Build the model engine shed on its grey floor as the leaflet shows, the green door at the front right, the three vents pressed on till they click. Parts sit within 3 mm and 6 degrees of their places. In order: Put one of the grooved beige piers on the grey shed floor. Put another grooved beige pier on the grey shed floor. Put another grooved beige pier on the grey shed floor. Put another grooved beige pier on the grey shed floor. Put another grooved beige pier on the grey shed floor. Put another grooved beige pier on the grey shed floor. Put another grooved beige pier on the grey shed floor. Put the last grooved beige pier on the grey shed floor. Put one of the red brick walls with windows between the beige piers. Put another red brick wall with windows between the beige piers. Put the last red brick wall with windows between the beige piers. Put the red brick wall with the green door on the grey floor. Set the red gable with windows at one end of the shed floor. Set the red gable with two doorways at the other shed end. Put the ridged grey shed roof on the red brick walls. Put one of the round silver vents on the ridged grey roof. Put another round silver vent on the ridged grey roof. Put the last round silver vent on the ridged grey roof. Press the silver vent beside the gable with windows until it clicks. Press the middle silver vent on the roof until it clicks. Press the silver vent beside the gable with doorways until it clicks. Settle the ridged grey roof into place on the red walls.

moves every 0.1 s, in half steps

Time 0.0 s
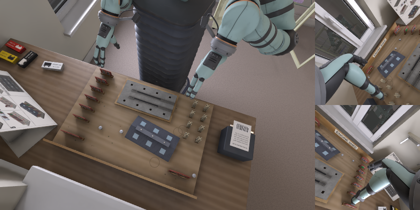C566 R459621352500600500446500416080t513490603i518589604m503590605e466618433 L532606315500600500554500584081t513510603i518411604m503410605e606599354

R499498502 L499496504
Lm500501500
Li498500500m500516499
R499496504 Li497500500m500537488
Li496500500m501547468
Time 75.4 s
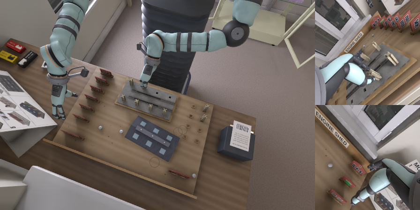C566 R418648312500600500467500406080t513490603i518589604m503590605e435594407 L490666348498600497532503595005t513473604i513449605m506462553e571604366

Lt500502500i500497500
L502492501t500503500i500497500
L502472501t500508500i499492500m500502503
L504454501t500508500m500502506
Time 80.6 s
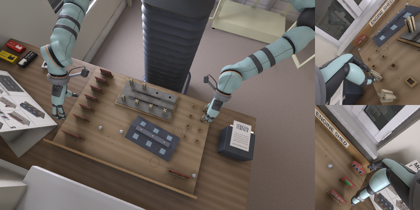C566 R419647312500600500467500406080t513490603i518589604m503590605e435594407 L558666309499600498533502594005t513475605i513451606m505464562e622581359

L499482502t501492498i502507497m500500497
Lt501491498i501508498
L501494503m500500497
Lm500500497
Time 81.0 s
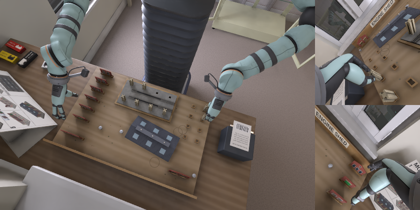C566 R419647312500600500467500406080t513490603i518589604m503590605e435594407 L558664309499600498533502594003t513473604i513451606m505464559e622580359

L499496502
Lm500500497
hold
hold
L490476509m500500498
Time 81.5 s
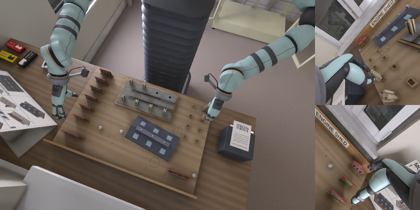C566 R419647312500600500467500406080t513490603i518589604m503590605e435594407 L558664310500600498533502594004t513473604i513451606m505463555e622580359

L477460517
L450468532e485502490
L424486549499500502500m500499499e465524491
L412494559e453538495
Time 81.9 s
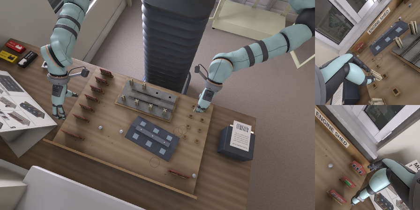C566 R419647312500600500467500406080t513490603i518589604m503590605e435594407 L545659318499600498533502594004t513473604i513451606m505463554e619581358

L409496560e446544497
L407498559499498502500e438548500
L407498561e433548503
L409496560e429544508
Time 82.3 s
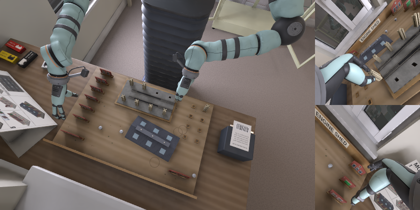C566 R419648312500600500467500406080t513490603i518589604m503590605e435594407 L524659331498600498532503595004t513473604i513451606m505462553e606591358

L410496558501500503500e426542511
L416496554e429536514
L429500548499500502500e435530514
L454510532
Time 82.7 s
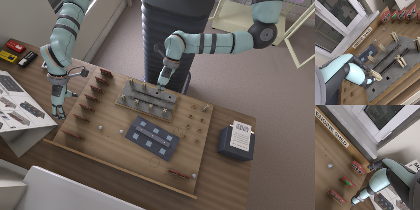C566 R418648312500600500467500406080t513490603i518589604m503590605e435594407 L507659341497600498532503595004t513473604i513451606m505462553e591599361

L479522516
L495518507
L501510503
hold
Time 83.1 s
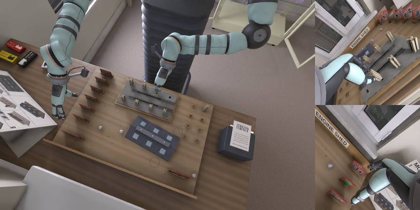C566 R419647312500600500467500406080t513490603i518589604m503590605e435594407 L506663343497600498532503595004t513473604i513451606m505462553e587601363

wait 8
L504498501
hold
hold
hold
hold
hold
hold
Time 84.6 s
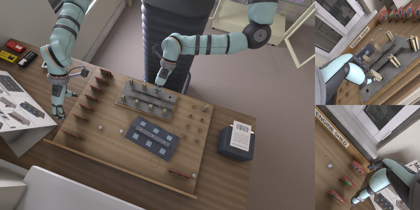C566 R419647312500600500467500406080t513490603i518589604m503590605e435594407 L506663342496600498532503595004t513473604i513451606m505462553e588601363

L500498500500498500500
hold
L499500502
L501500503
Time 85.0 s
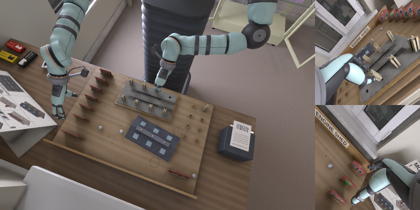C566 R419648312500600500467500406080t513490603i518589604m503590605e435594407 L506664342497600498531503595004t513473604i513451606m505462553e587601363

L502504501
L502506501
L501506503
L501506503
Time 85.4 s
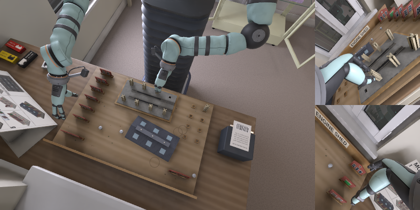C566 R419647312500600500467500406080t513490603i518589604m503590605e435594407 L506666342497600498531503595004t513473604i513451606m505462553e587602363

L501504503
hold
hold
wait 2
Lt501496499i501504499
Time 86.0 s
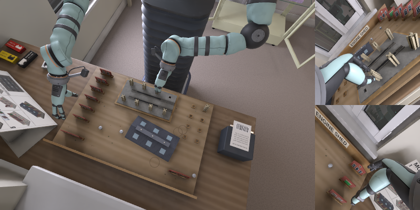C566 R419647312500600500467500406080t513490603i518589604m503590605e435594407 L506666342497600498531503595004t513473604i513451606m505462553e587602364

L500496500t500501500i500501500
Li500499500
Lt500502500i500498500
Lt500502500i500498500
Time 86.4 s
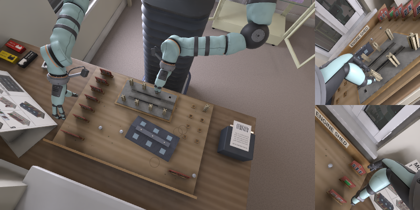C566 R419648312500600500467500406080t513490603i518589604m503590605e435594407 L506666342497600498531503595007t513476605i513450606m505462553e587602363

L501492503t500503500i499497500
L501472503t500508500i499490500m500500502
L506454500t500508500i499489499m500502504e512486485
L519460494t500505500i500492499m500501506
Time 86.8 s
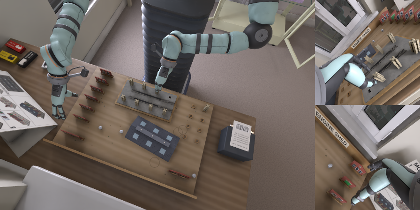C566 R418648312500600500467500406080t513490603i518589604m503590605e435594407 L507660342496600498531503595018t513483605i512440606m505464556e588601362

L539476487m500500503
L566488478m500500505
L588496469m500500504e577466488
L600498467501502498500e583456490
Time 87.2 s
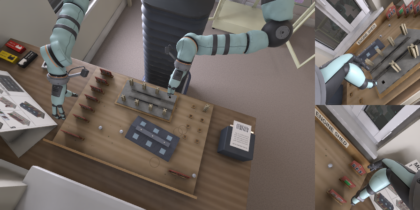C566 R418648312500600500467500406080t513490603i518589604m503590605e435594407 L522658336497600498532503595020t512484605i513438605m505464562e601596360

L601498465e582454497
L601498465e577452501
L601498465501500498500e573450506
L598498466501502498500e567448508
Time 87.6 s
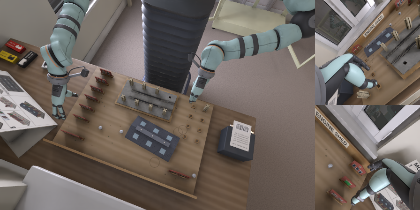C566 R419647312500600500467500406080t513490603i518589604m503590605e435594407 L544658328498600499533502595020t512484605i513438605m505464562e619585360

L596498465e560450512
L586498470e549458512
L569500476501500498500
L540516489
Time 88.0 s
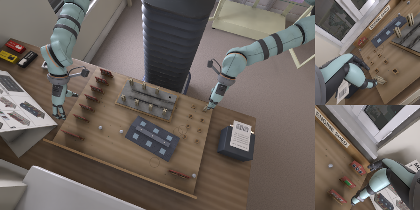C566 R419647312500600500467500406080t513490603i518589604m503590605e435594407 L562659322498600499533501594020t512484605i513438605m505464562e630576363

L514526497
L502518501
L499504502
hold
hold
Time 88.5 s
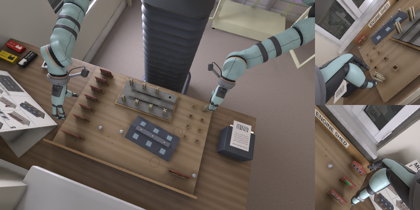C566 R419647312500600500467500406080t513490603i518589604m503590605e435594407 L563663322499600499533501594020t512484605i513438605m505464562e630577364

hold
hold
hold
hold
hold
hold
L497496503
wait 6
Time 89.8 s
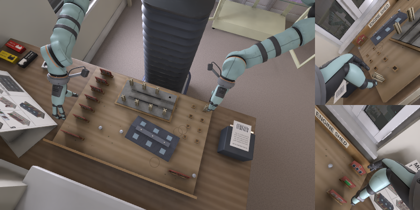C566 R419647312500600500467500406080t513490603i518589604m503590605e435594407 L562662322499600499533501594020t512484605i513438605m505464562e630578364

L502508501498500499500t500494500i500504500
L504520501497500497500
L503520503i500504500
L501514503t500495500i500504500
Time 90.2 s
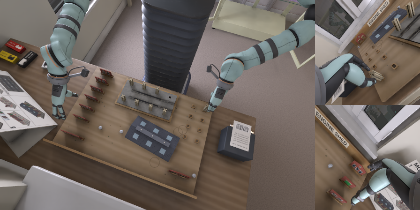C566 R419647312500600500467500406080t513490603i518589604m503590605e435594407 L563666322500600498533502594014t513479605i513441605m505464562e629580365

L499508504t500496500i500504500
Lt500496500i500504500
Lt500495500i500504500
Lt500495500i500504500
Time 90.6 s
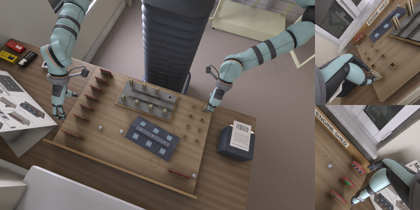C566 R419647312500600500467500406080t513490603i518589604m503590605e435594407 L563668322500600498533502594006t513474605i513446605m505464562e628581365

Lt500495500i500505500
Lt500499500i500503500
L500492500t501496499i501504499
L500488500t501492497i501507497m500500498
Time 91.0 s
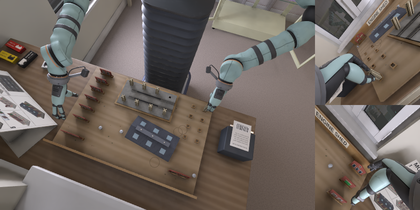C566 R419647312500600500467500406080t513490603i518589604m503590605e435594407 L563667322500600498533502594004t513472605i513448606m505464562e628581365

L501484503t501491497i501507497m500500497
L501482503t500490497i501509498
Lm500500497
L499494502m500500497
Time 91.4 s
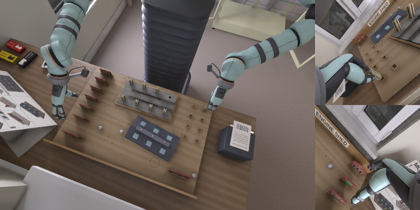C566 R419647312500600500467500406080t513490603i518589604m503590605e435594407 L563665322500600498533502594002t513470604i513448606m505464559e629579365

Li502509497
Lm500500497
hold
hold
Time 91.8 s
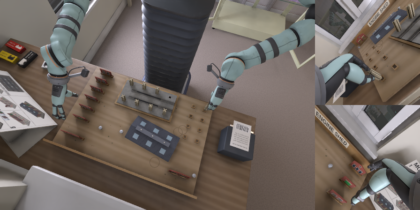C566 R419647312500600500467500406080t513490603i518589604m503590605e435594407 L563664322500600498533502594002t512470605i514449606m505463556e629579364

L491478507499500502500t502491497m500500498
L479462511e497486490
L452470520497500501500e481504487
L424484532497498503500m500499499e462532488
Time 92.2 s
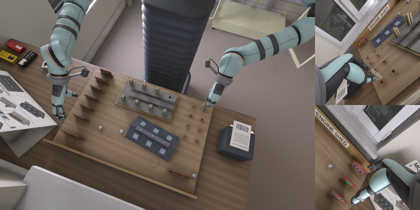C566 R419647312500600500467500406080t513490603i518589604m503590605e435594407 L557659324499600497533503594002t513470604i514449606m506463554e628579363

L411494537497498503500
L407496538
L406496540497500503500
L409496539497498503500e432548500
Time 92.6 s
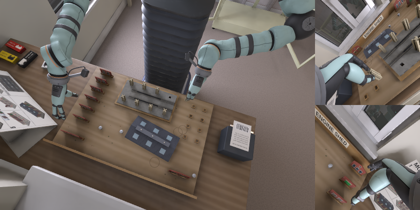C566 R419648312500600500467500406080t513490603i518589604m503590605e435594407 L537659332497600495532506595002t513470604i514449606m506462553e616590362

L419498534497498503500e432540500
L431500530e441534504
L458510521497500501500e459526506
L481520510497500501500e478516507
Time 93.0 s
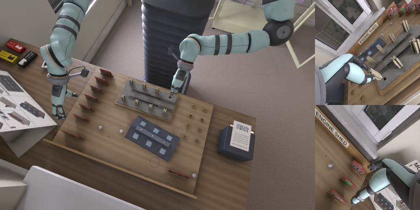C566 R419648312500600500467500406080t513490603i518589604m503590605e435594407 L523660337496600493531508595002t513470604i514449606m506462553e604598363

L494518504
L502510501
hold
hold
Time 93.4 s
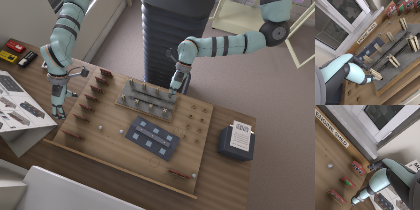C566 R419647312500600500467500406080t513490603i518589604m503590605e435594407 L521663338495600492531509595002t513470604i514449606m506462553e602599364

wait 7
L501498503
hold
hold
hold
hold
hold
L502498501501498498500
L502500501501494496500
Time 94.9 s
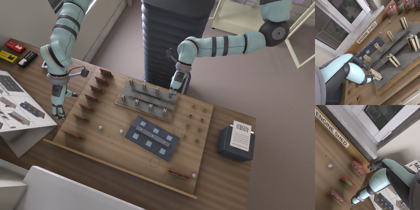C566 R419647312500600500467500406080t513490603i518589604m503590605e435594407 L522664338497600493530508595002t513470604i514449606m506462553e602599364

L500502500t502491498m500500499
L500502500
L500502500
L502506501
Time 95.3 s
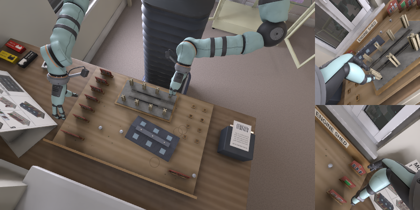C566 R419647312500600500467500406080t513490603i518589604m503590605e435594407 L522665337497600493529507596002t514471605i514449605m506462552e601600364

L501508503
L501510503
hold
hold
hold
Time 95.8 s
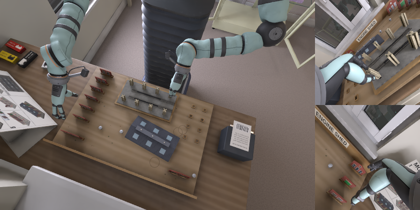C566 R419647312500600500467500406080t513490603i518589604m503590605e435594407 L522666338497600493529507596003t514471605i514449605m506462552e601601365

hold
hold
L499494502504504495500
L499488502507508492500
L499490502504506495500
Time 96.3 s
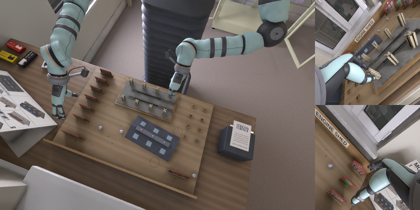C566 R419647312500600500467500406080t513490603i518589604m503590605e435594407 L522665338500600496532504595003t514471605i514449605m506462552e600599363

hold
hold
hold
L502496501
hold
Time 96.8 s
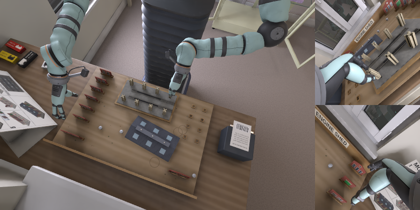C566 R419647312500600500467500406080t513490603i518589604m503590605e435594407 L522665338501600496532503595003t514471605i514449605m506462552e600599363

hold
L500498500502502501500
L501498498504504501500
L503500499
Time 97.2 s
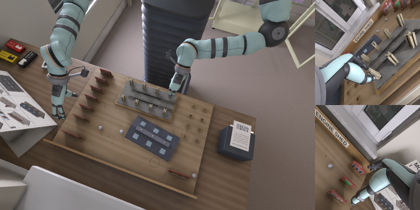C566 R419647312500600500467500406080t513490603i518589604m503590605e435594407 L522665337500600498534502594003t514471605i514449605m506462552e601598363

hold
L501504503
L501506503
L499508502
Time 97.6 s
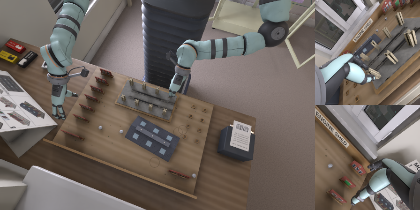C566 R419647312500600500467500406080t513490603i518589604m503590605e435594407 L522667337500600498534502594003t514471605i514449605m506462552e601599363

L499508502
hold
L502498501
hold
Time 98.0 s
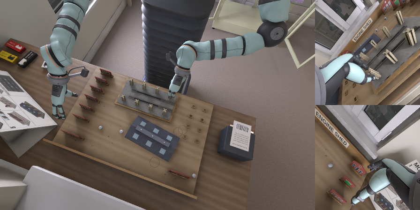C566 R419647312500600500467500406080t513490603i518589604m503590605e435594407 L522668337500600498534502594003t514471605i514449605m506462552e600599363

hold
hold
Lt500495499i500504499
L501496503t500499500i500501500
Lt500501500i500499500
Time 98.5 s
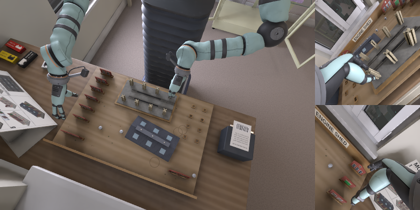C566 R419647312500600500467500406080t513490603i518589604m503590605e435594407 L522668337500600498534502594004t514472605i513448606m506462552e600599363

Lt500502500i500498500
Lt500502500i500498500
L500492500t500503500i500497500e496494492
L499466502t500509500i500492500m500501504e503486486
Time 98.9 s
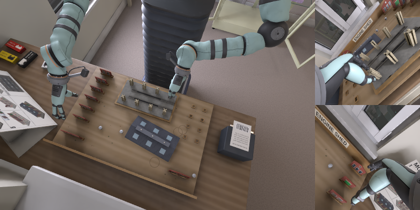C566 R419647312500600500467500406080t513490603i518589604m503590605e435594407 L522666337500600498534502594008t514475605i514445606m506462552e600598363

L501438503t499510499i499492500m500501505e512480485
L503414499m500500505e515474482
L504404489t499504499m500500505e514466475
L508426462m500500505
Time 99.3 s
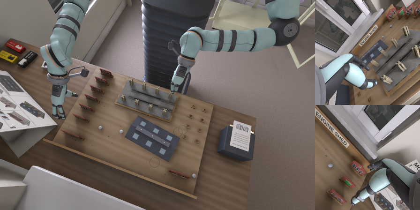C566 R419647312500600500467500406080t513490603i518589604m503590605e435594407 L522648335500600498534502594020t513483604i513438606m506463559e604593358

L511454431
L515478407
L519492396
L520496394502498501500m500500501
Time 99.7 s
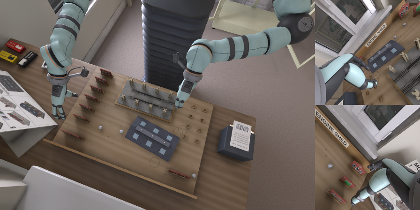C566 R419648312500600500467500406080t513490603i518589604m503590605e435594407 L526645314500600499534501594020t513483604i513438606m506463562e605584353

L521494393e484466475
L520496394
L518496394
L518496394
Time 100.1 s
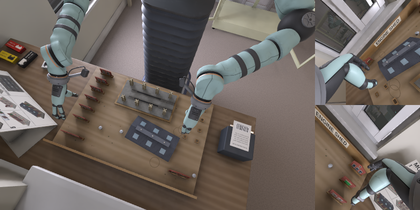C566 R419647312500600500467500406080t513490603i518589604m503590605e435594407 L530644290500600500533500594020t513483604i513438606m506464562e601578348

L520496394
L519498398500500500500
L516500406
L511508431
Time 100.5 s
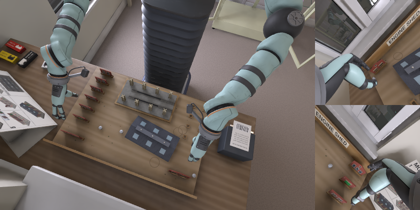C566 R419648312500600500467500406080t513490603i518589604m503590605e435594407 L534645267500600501533500594020t513483604i513438606m506464562e587575345

L506516462
L503514486
L502504501
hold
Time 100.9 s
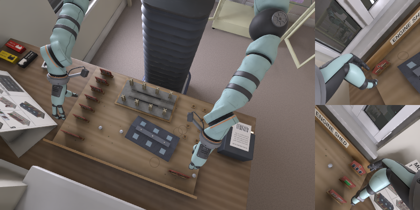C566 R418648312500600500467500406080t513490603i518589604m503590605e435594407 L534647264500600500533500594020t513483604i513438606m506464562e577576345

hold
hold
hold
L500496506
hold
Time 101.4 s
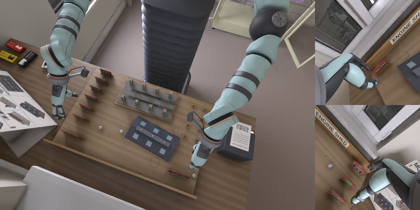C566 R419648312500600500467500406080t513490603i518589604m503590605e435594407 L534648264500600500533500594020t513483604i513438606m506464562e578576345

hold
hold
R499488504497500501500
R497472507494502504500e475494514
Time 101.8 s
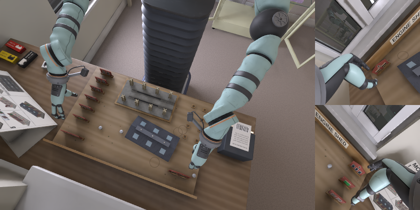C566 R418646312500600499467499406080t513490603i518589604m503590605e434594408 L534648264500600500533500594020t513483604i513438606m506464562e578576345

R504462517489502507500e455490530
R520466531490500505500e446488542 L500494506
R535482545e448486543
R535498545499498497500e462488533
